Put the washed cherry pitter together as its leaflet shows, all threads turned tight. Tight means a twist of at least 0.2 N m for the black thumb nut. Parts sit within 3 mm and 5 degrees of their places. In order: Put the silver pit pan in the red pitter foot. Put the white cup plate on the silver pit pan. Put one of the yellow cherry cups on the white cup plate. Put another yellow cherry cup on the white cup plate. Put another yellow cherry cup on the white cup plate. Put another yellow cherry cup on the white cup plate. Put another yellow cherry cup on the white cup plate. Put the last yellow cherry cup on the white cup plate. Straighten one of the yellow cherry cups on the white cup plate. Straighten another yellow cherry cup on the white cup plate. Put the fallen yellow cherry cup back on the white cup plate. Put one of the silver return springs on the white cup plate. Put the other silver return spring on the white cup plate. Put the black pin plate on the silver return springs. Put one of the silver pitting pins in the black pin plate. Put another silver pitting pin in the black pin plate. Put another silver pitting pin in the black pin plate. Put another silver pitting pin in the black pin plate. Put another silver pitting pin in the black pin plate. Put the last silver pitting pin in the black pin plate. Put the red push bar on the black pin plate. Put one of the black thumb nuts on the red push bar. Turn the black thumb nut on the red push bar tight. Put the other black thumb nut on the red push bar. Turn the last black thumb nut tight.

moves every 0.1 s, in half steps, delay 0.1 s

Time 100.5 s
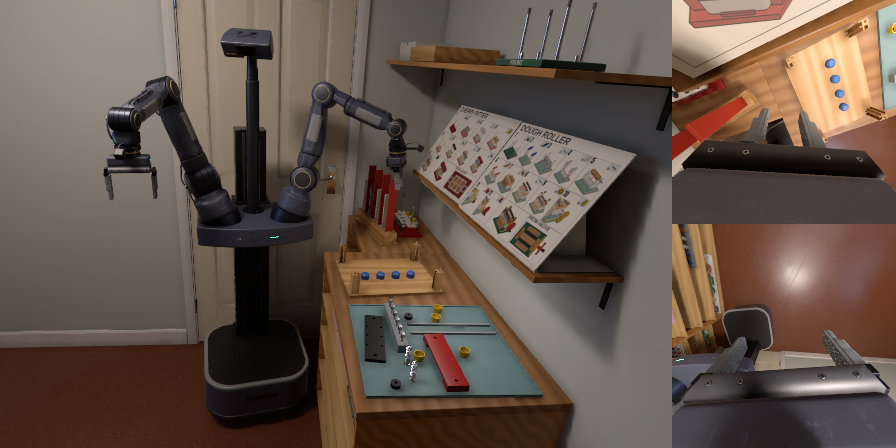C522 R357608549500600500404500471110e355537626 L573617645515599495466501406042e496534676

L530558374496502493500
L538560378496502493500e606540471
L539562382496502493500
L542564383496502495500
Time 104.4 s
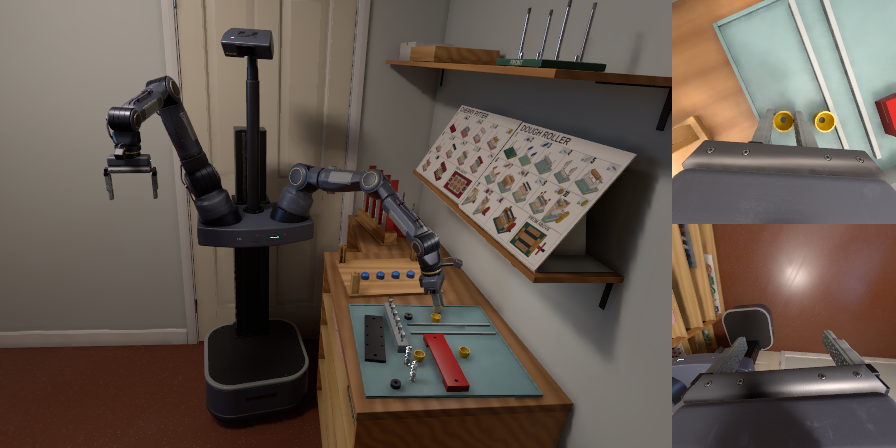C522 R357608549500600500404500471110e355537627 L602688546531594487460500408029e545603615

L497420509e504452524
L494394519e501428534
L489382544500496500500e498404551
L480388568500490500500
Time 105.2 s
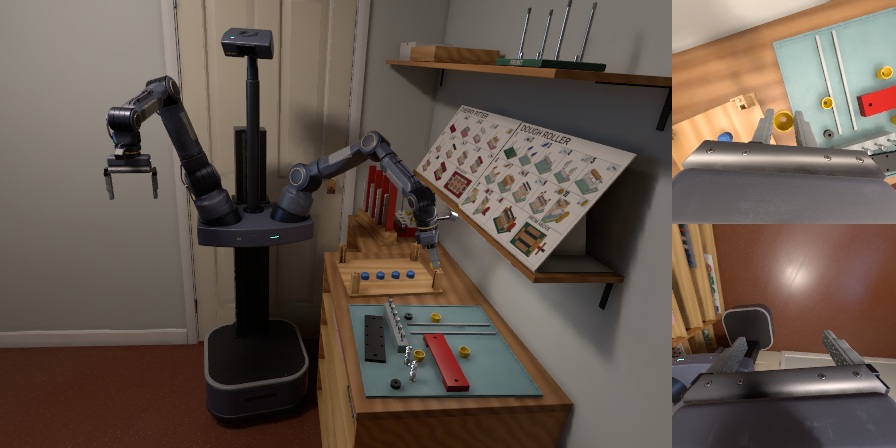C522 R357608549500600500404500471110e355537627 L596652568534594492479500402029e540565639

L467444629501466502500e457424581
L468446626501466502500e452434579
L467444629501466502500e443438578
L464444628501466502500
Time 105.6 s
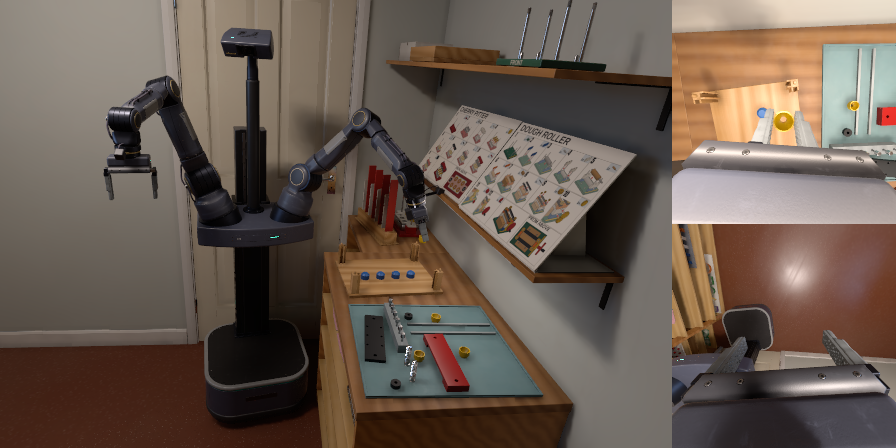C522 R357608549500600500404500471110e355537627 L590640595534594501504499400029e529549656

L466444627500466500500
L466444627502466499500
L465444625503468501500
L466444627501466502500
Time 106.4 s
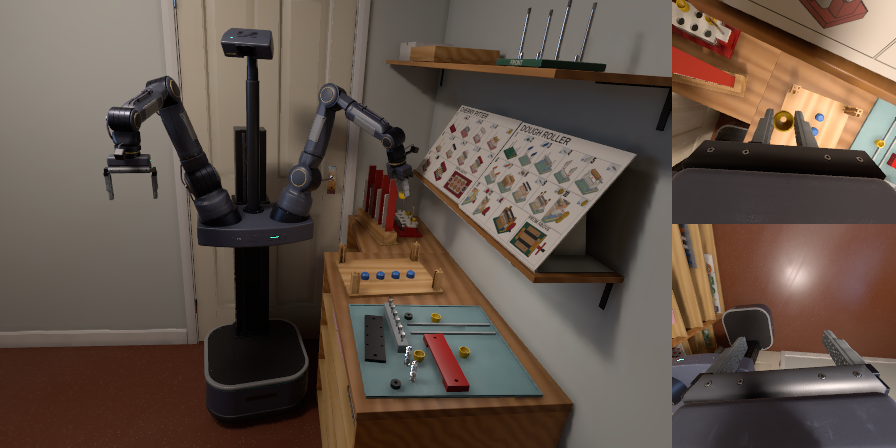C522 R357608549500600500404500471110e355537626 L577618644530594515546500411029e500535677

L481452635500460500500
L498462635500458500500
L522480632501466502500
L542494627503474501500
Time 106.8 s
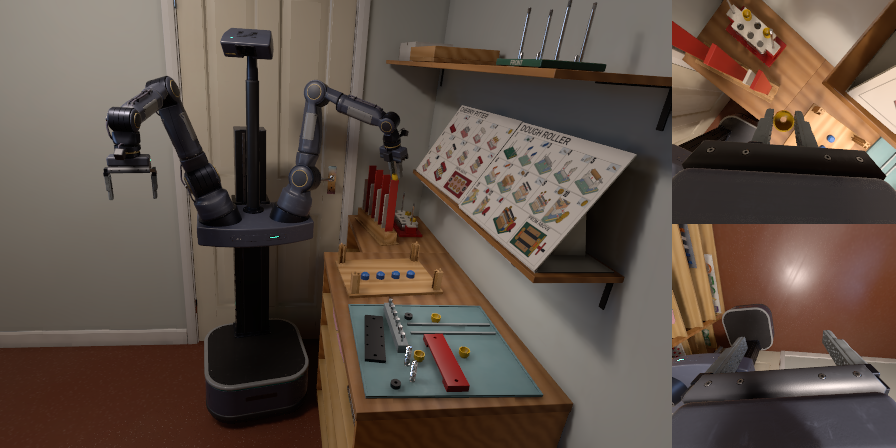C522 R357608549500600500404500471110e355537626 L573608672525594523569499428029e486534681

L563510622502476499500
L578522615502476499500
L581534606502476499500
L580546602501474497500
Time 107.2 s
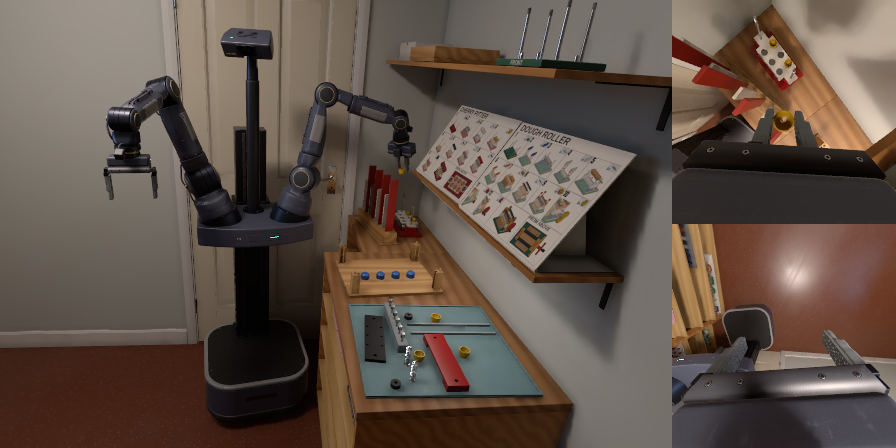C522 R357608549500600500404500471110e355537626 L587611699518594528583501444029e504536675

L571562601501466497500
L560576598502460499500e618560499
L545594593500454500500
L534606584499450498500
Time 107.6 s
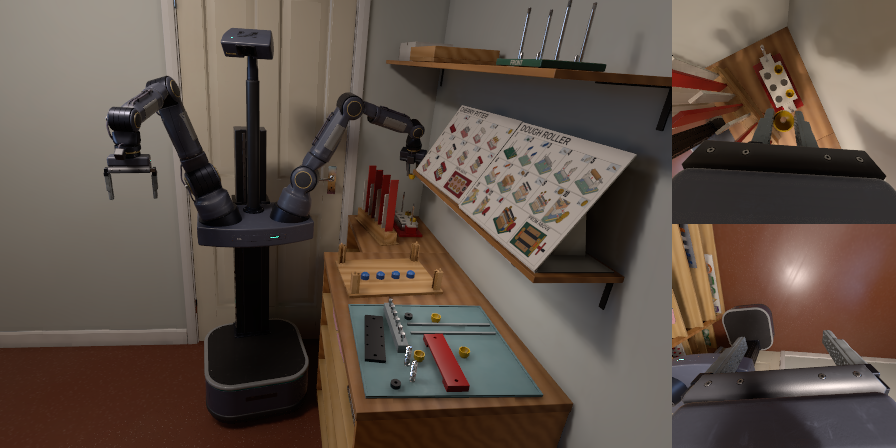C522 R357608549500600500404500471110e355537626 L600622717512594532593501463029e522544672

L521604565501454497500
L514600548502462499500
L510590530499478498500
L507578521499492498500
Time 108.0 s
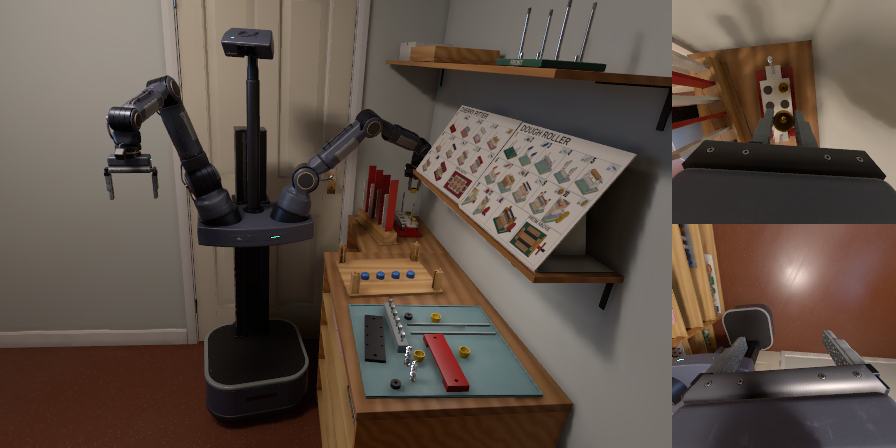C522 R357608549500600500404500471110e355537626 L605646733500594534600501497029e543563676

L502572514
L501570508
L499570503
L498568501
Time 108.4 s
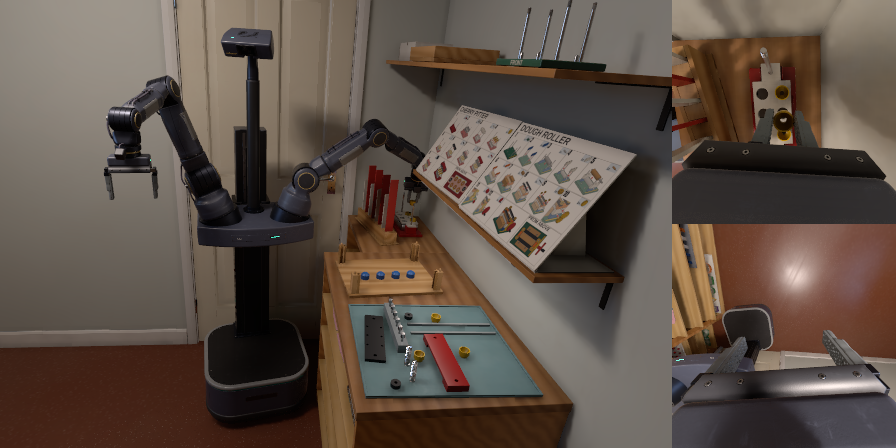C522 R357608549500600500404500471110e355537626 L606660736500594534600500499029e548569678

L498558501
L498544501
L500522500
L497510499
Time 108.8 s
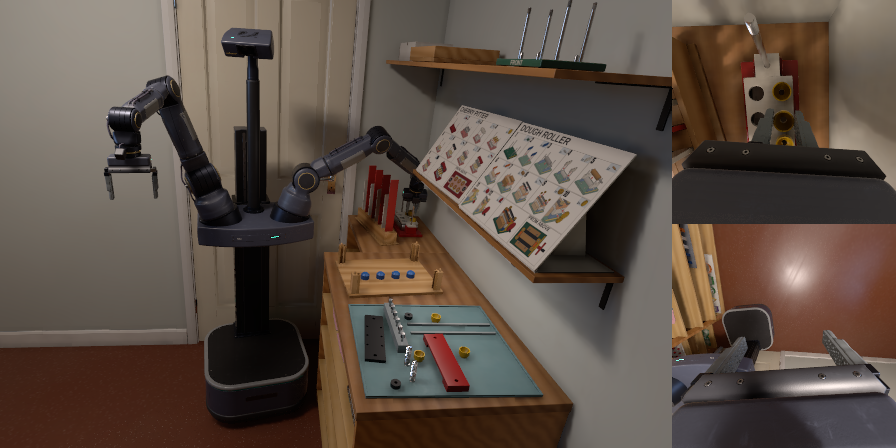C522 R357608549500600500404500471110e355537626 L606673736500594534600500499029e552576679

hold
hold
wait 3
L497498499
hold
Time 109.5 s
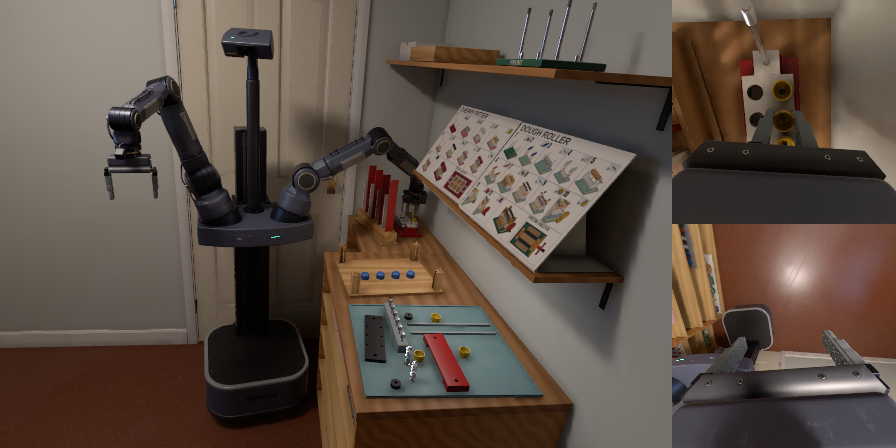C522 R357608549500600500404500471110e355537626 L606674736501594534600500498029e552576679

hold
hold
L498500501
L498504501
L498510501
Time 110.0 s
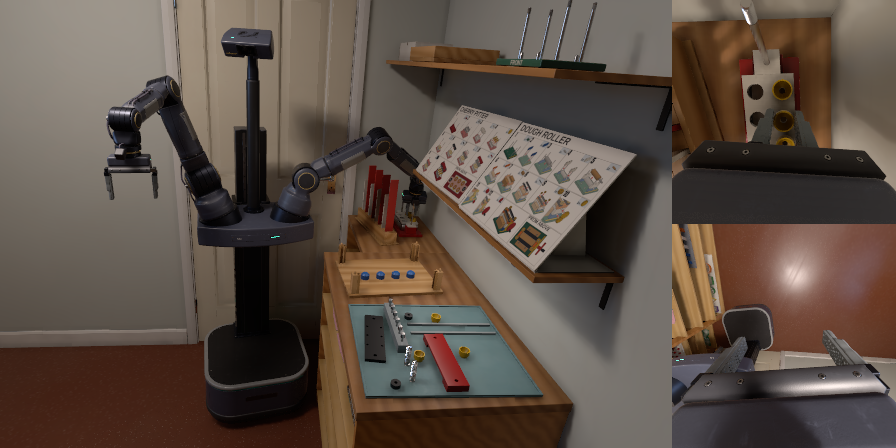C522 R357608549500600500404500471110e355537626 L606674735501594534600500498029e552576678

L498514501
L498514501
L498510501
L498504501
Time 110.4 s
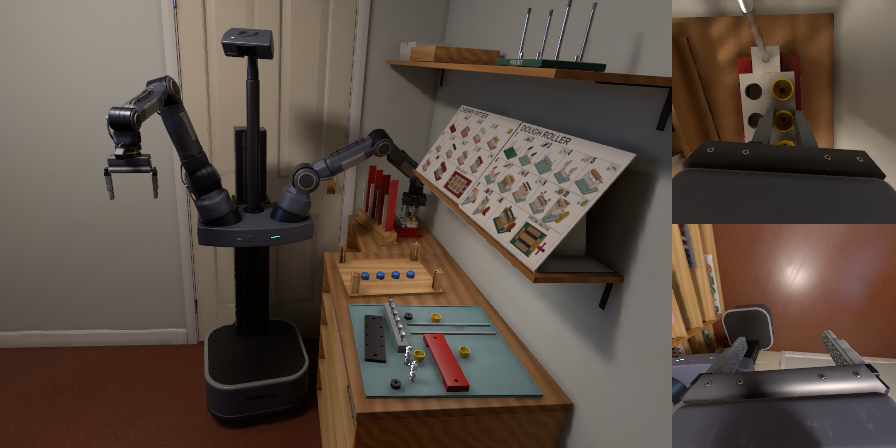C522 R357608549500600500404500471110e355537626 L606677735500594534600500499029e553577679

hold
hold
L498500501500500500510
L498500501500500500508
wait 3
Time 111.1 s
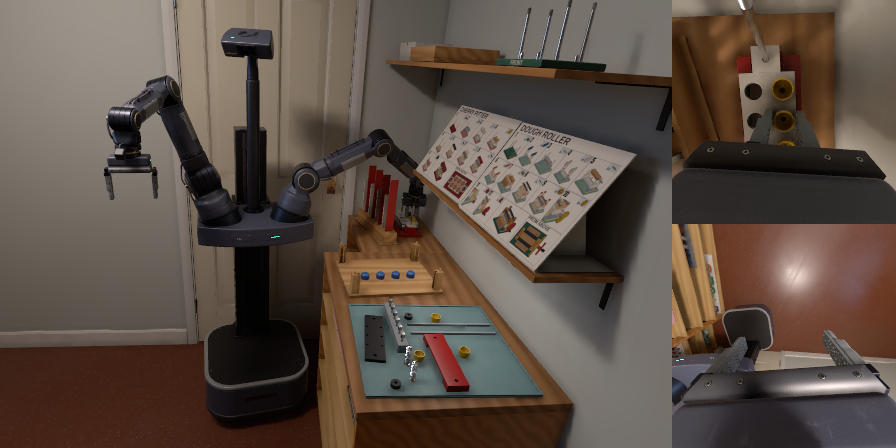C522 R357608549500600500404500471110e355537626 L606677735500594534600500499037e553578679

hold
L498488501
L498472501
L498440501
L497406499
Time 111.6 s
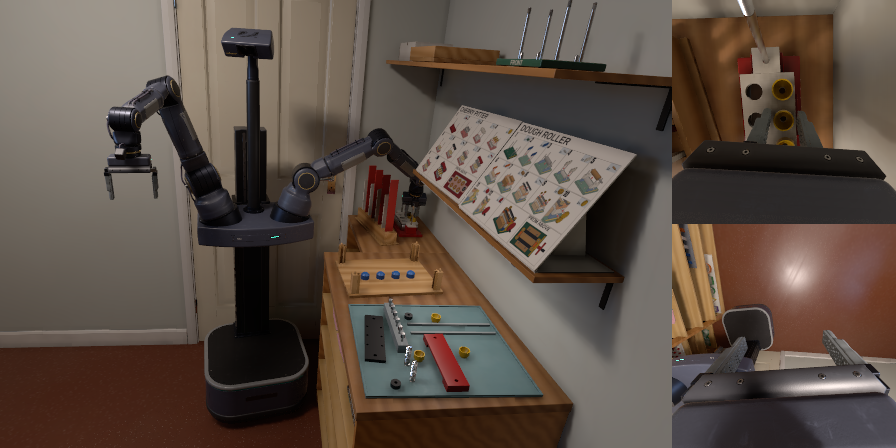C522 R357608549500600500404500471110e355537626 L606673735500594534600500498037e551574678

L493380492500500500505
L486370482
L479368469498506501500
L473374456492514503500
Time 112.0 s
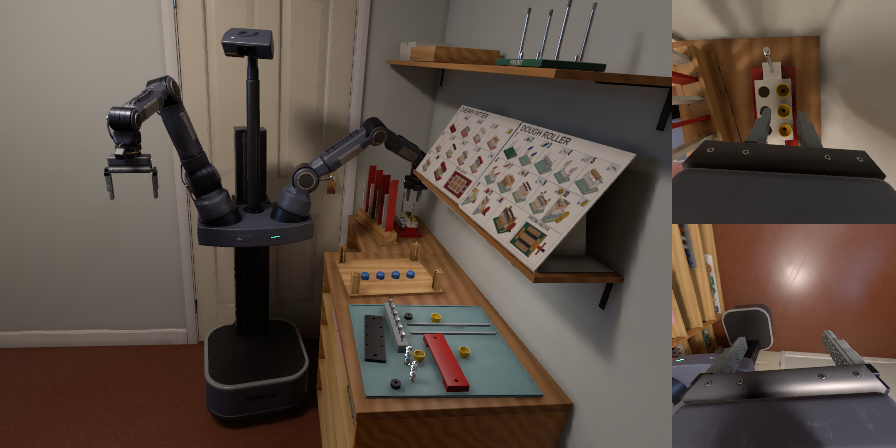C522 R357608549500600500404500471110e355537626 L605648733501594534600500498037e541560675

L465380444490518501500
L457390432490518501500
L448402420490516501500
L441414410491516503500
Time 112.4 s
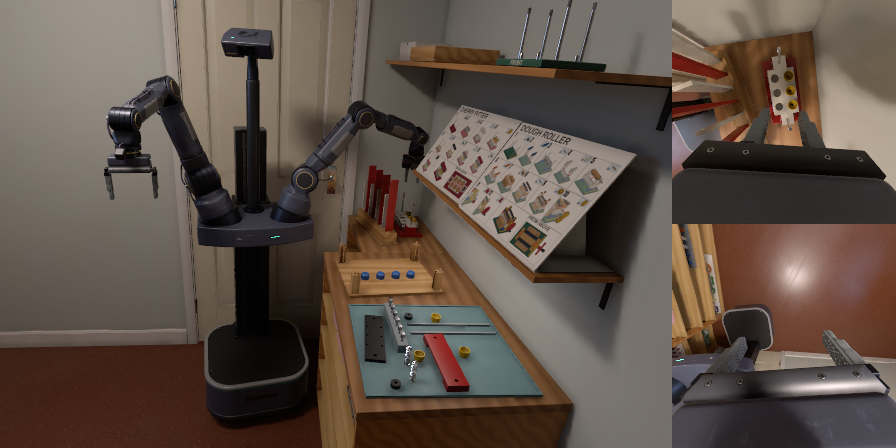C522 R357608549500600500404500471110e355537626 L598627722504596528599500487042e529548673

L434434402492514503500
L429456393494512502500
L425474388494508502500
L423486382494508502500
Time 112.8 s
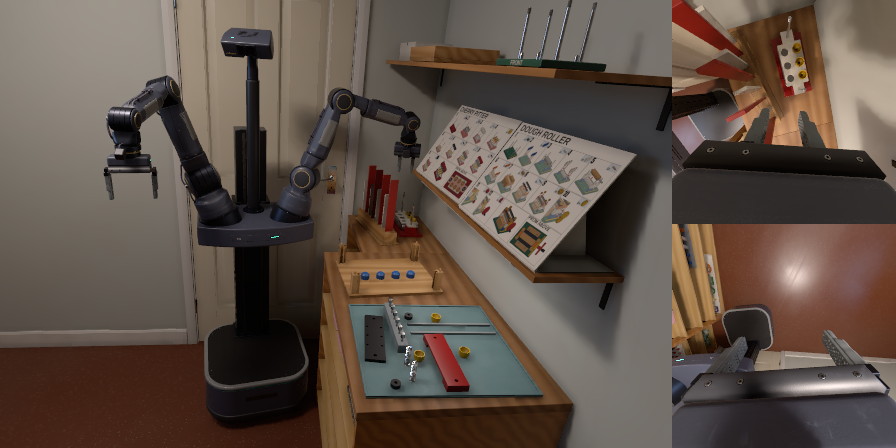C522 R357608549500600500404500471110e355537626 L585612702506597523597500477042e507537674

L430498382494508502500e435488519
L440510376494506502500
L456524371495508504500
L473534368495512504500
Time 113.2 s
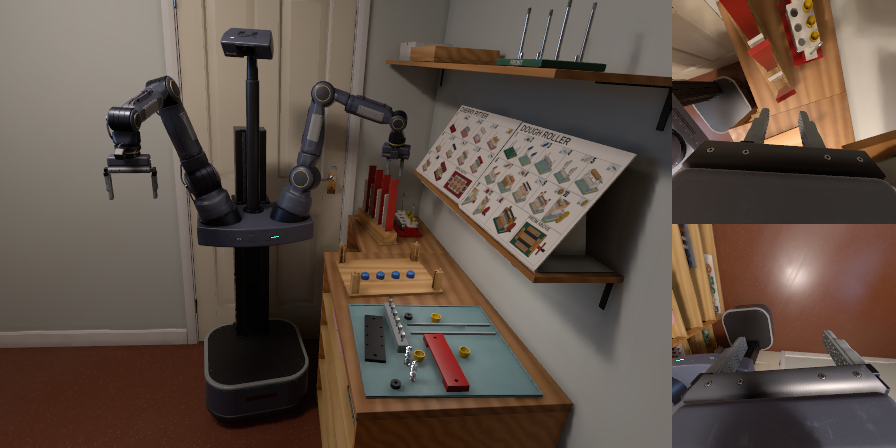C522 R357608549500600500404500471110e355537626 L570611677506598519596499471042e492534679

L490546368493512504500
L505556374493512504500
L516562377493512504500
L523564377492512503500
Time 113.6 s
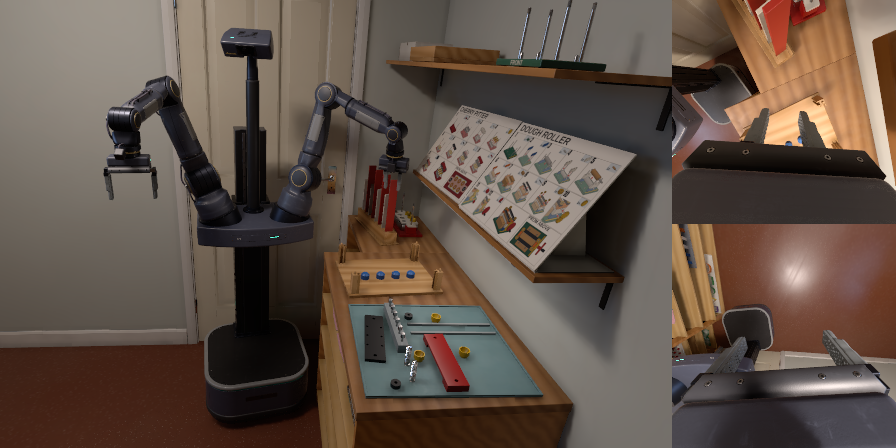C522 R357608549500600500404500471110e355537626 L567620650505599515593501463042e500535677

L524564381492512503500
L523566379492512503500
L523564379492512503500
L523564379492512503500
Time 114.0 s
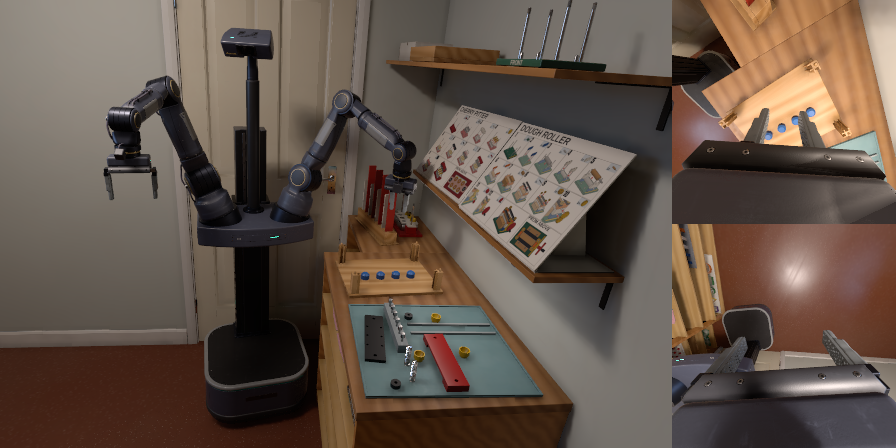C522 R357608549500600500404500471110e355537626 L572635621504599510589501454042e522544662

L522564381492512503500
L524564381492512503500
L524564381492512503500e560572421
L524564381494512502500e553580419
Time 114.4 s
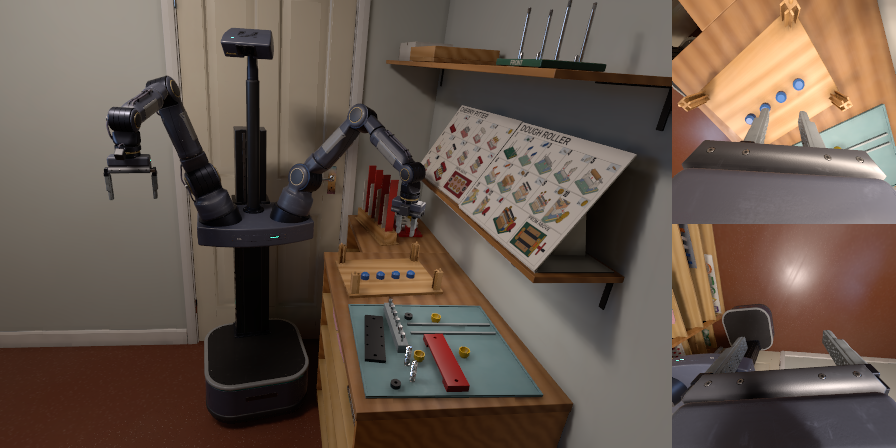C522 R357608549500600500404500471110e355537627 L577649595502600506585502447042e535557646

L523564385492512501500e543584420
L522562394492514501500
L517566412494512502500
L512572439
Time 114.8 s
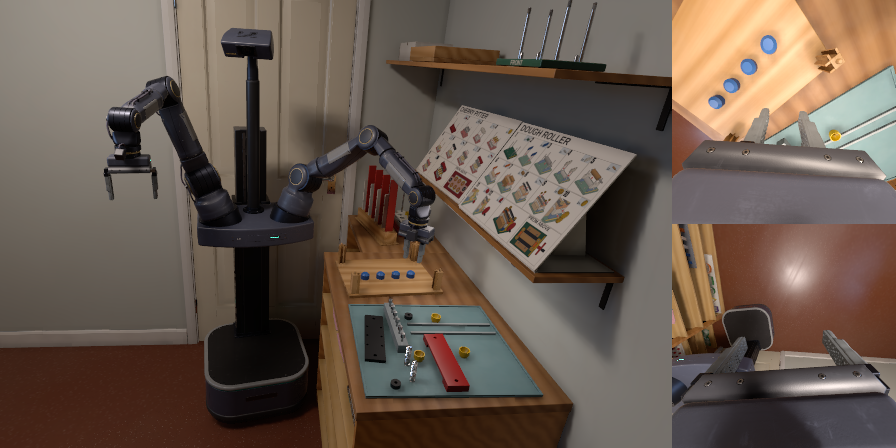C522 R357608549500600500404500471110e355537627 L581663572500600501579501439042e543575630

L508570466497500499500
L506556485
L503536497
hold
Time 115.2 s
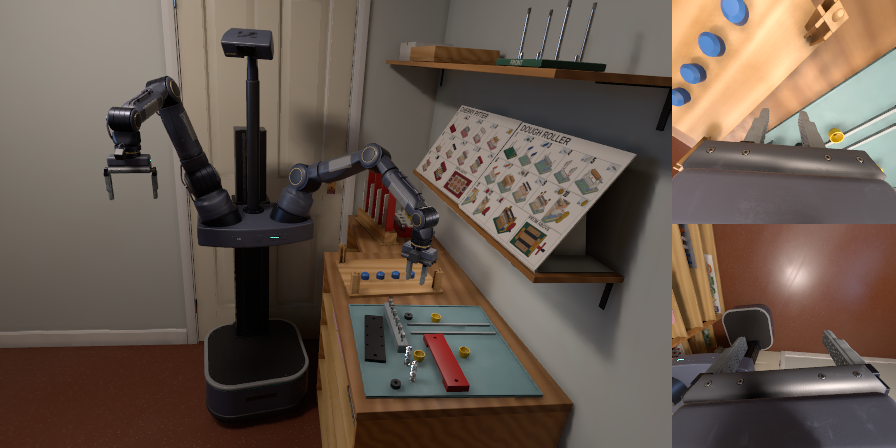C522 R357608549500600500404500471110e355537627 L583676565500600500579501438042e544584624

hold
hold
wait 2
L499500504
hold
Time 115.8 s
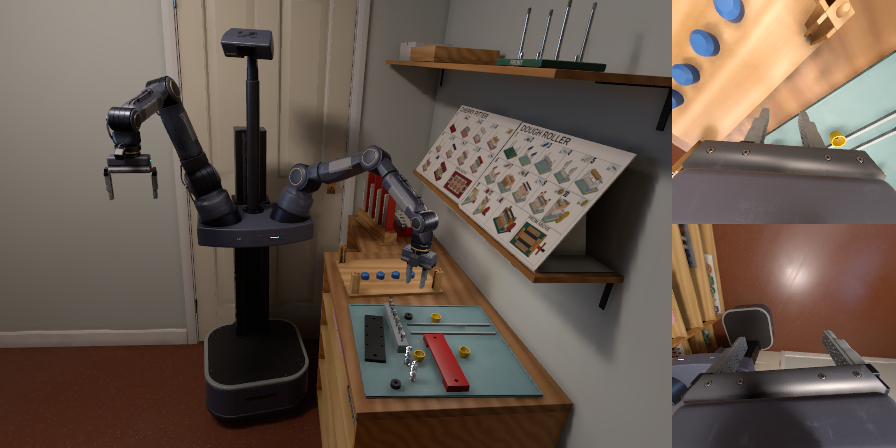C522 R357608549500600500404500471110e355537627 L583677565500600500579500438042e544584624

hold
hold
B504499500
B515498500
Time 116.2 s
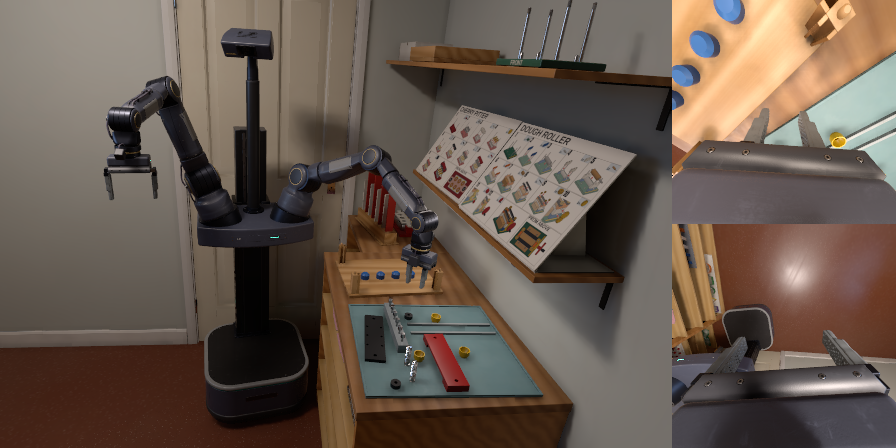C522 R357608549500600500404500471110e355537627 L583677565500600500579500438042e545584624

L499498498 B531495499
B544493499
B553492499
B553492499
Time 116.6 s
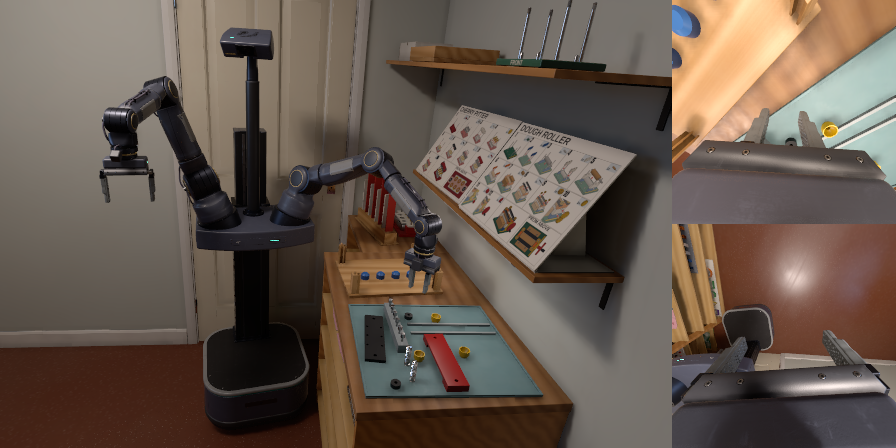C522 R358608538500600499404500471110e357537615 L584677554500600500579500438042e546584612

B549493499
B536495499
B522497499
L499496509
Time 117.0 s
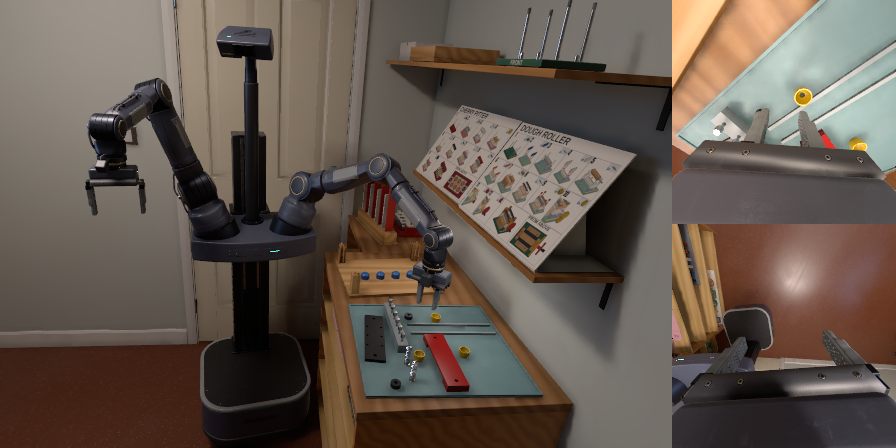C522 R361609517500600500404500471110e359537596 L587677532500600501579500438042e549584592

hold
hold
hold
hold
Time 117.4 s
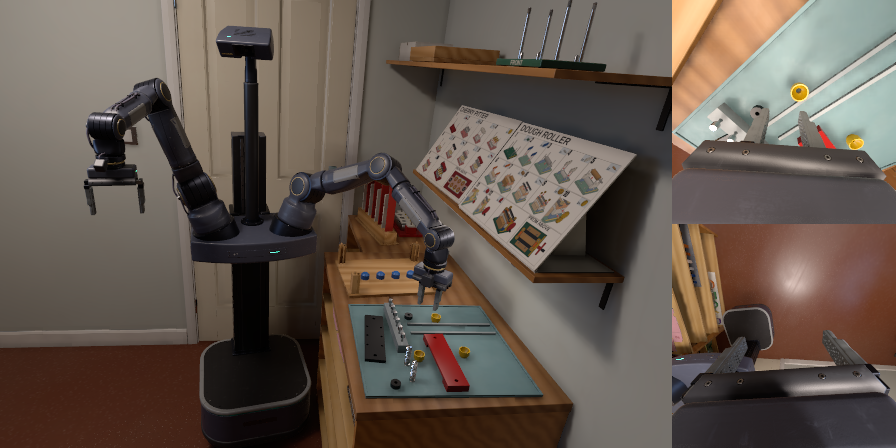C522 R361608517500600500404500471110e360537594 L587677531500600500579500438042e549584590

hold
hold
hold
L506502504
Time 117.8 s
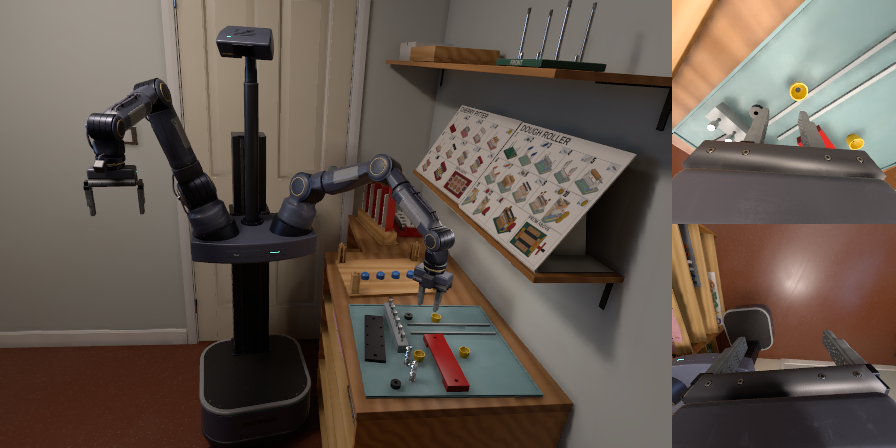C522 R361608516500600500404500471110e360537594 L587677531500600500578500438042e549584590

L517506507
L532512513
L541514516
L534512514
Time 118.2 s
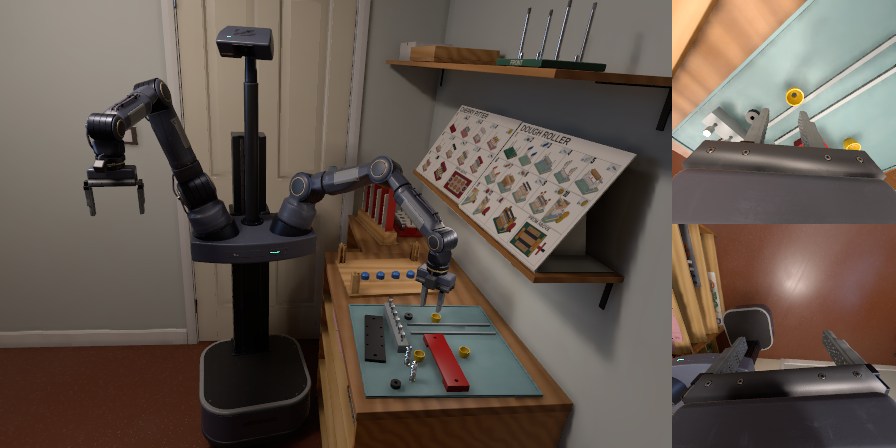C522 R361608516500600500404500471110e360537594 L592679532500600500579500438042e551588590

L525508511
hold
hold
hold
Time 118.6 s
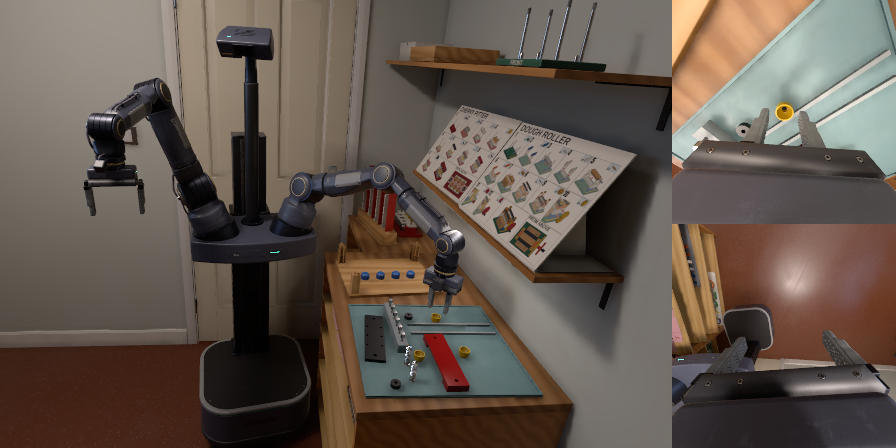C522 R361608516500600500404500471110e360537594 L596681534500600500578500438042e552590590

hold
L497512497
L496526493
L496534495
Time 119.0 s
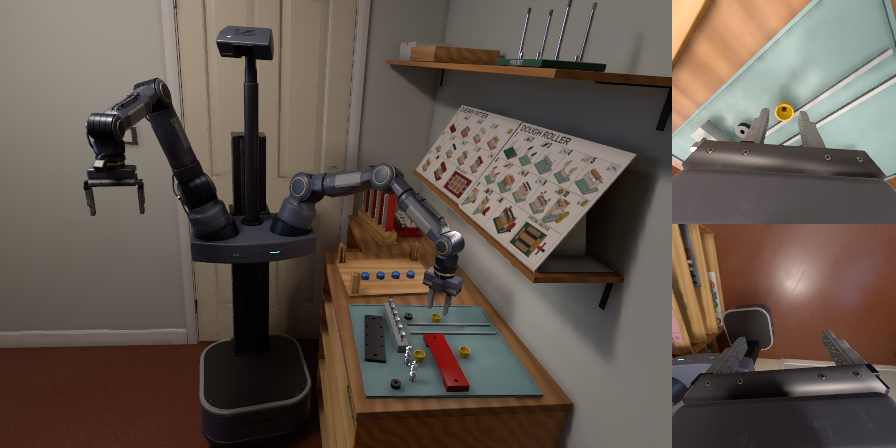C522 R361608516500600500404500471110e360537594 L596683533500600500578500438042e552591590

L497532499499500498479
L498520501
L498510501
hold
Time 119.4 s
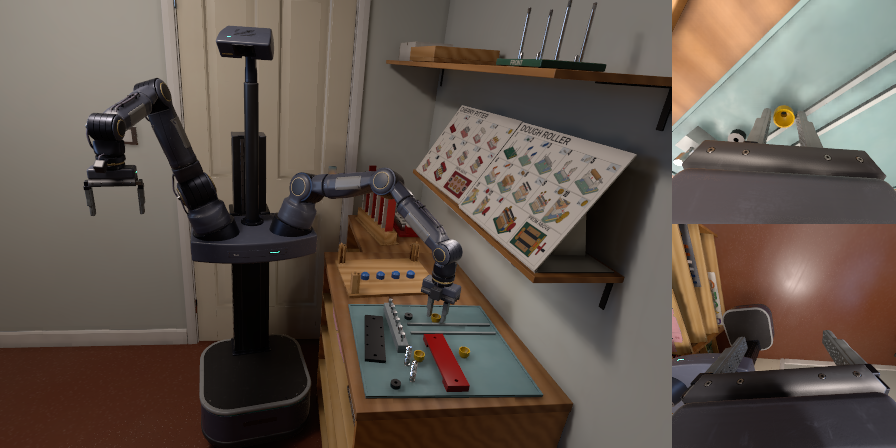C522 R361608516500600500404500471110e360537594 L596688532501600500579500438030e552595588

hold
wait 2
L499482503
L497464505
L492452513
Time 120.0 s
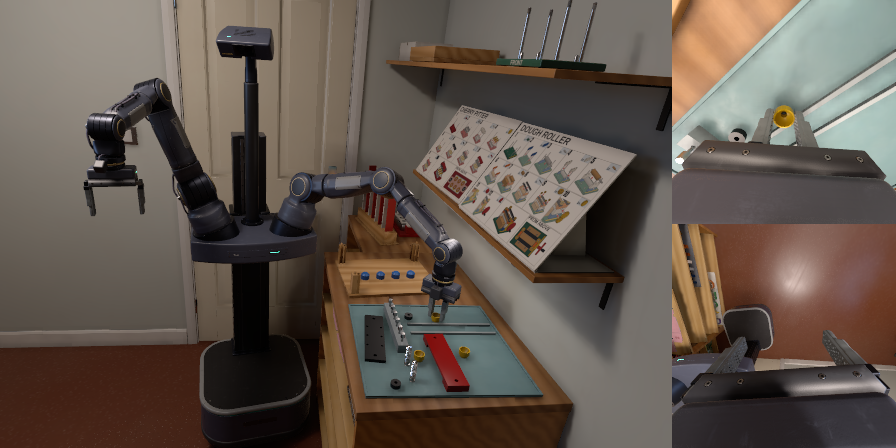C522 R361608516500600500404500471110e360537594 L596685533501600500578499438029e552592589

L482452527
L466462551
L457474573501500502500e494426559
L455468595e490420573
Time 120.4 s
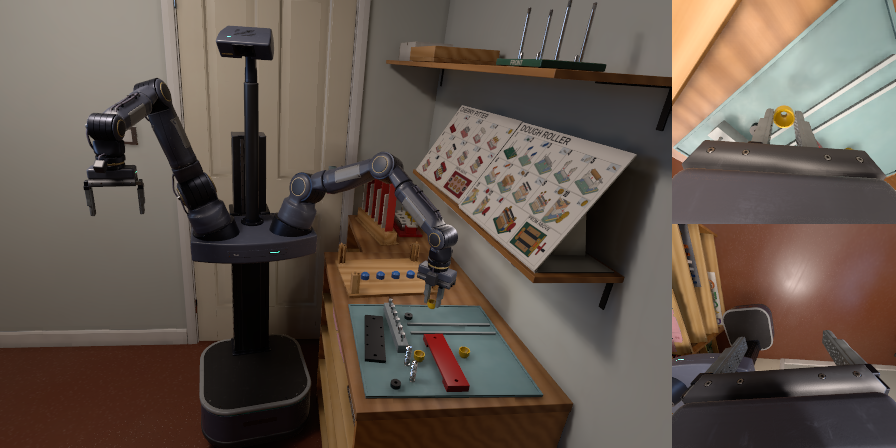C522 R361608516500600500404500471110e360537594 L591678540501600500578499438029e551583594

L461452605e480416580
L467440610e469416584
L468436614
L469434618
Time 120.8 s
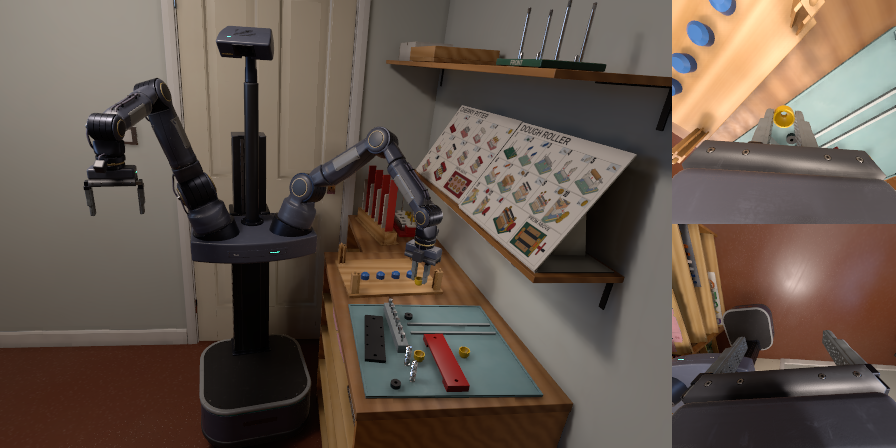C522 R361608516500600500404500471110e360537594 L584668562501600500578499438029e547565610

L469434616
L470434615
L472432619
L472432621
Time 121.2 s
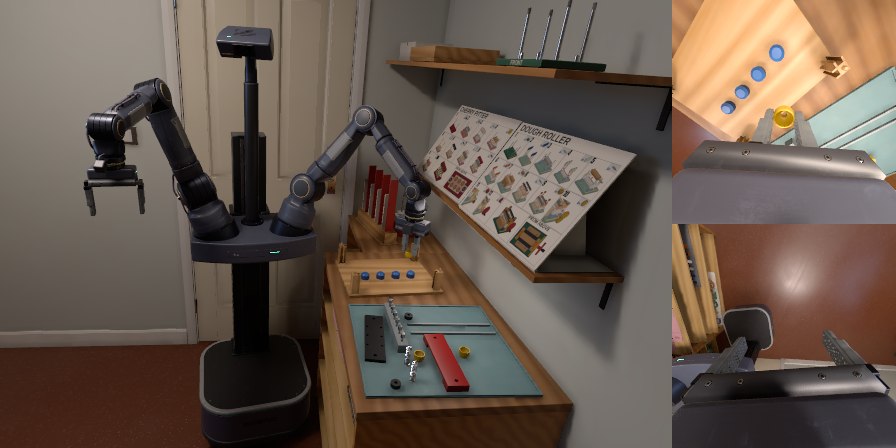C522 R361608516500600500404500471110e360537593 L577653589501600500578499438029e530546631

L475434616
L477434615
L480432618
L482434619
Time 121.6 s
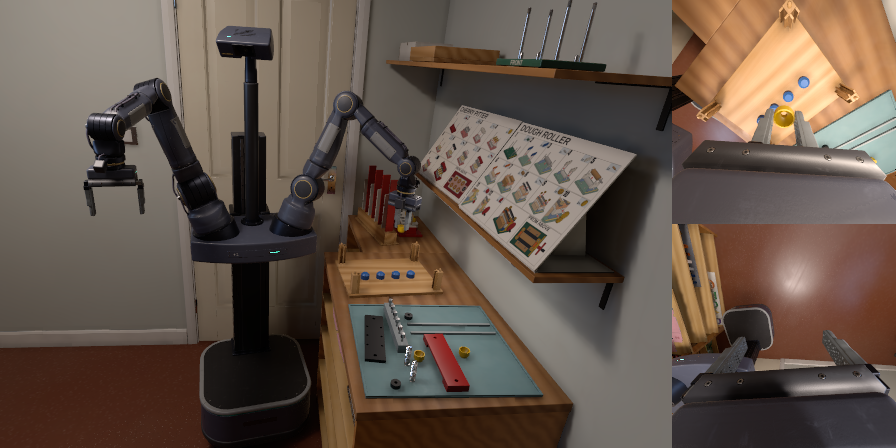C522 R361608516500600500404500471110e360537593 L572641610500600500578500438029e517539638

L484434619
L487434620
L490434617
L493434618
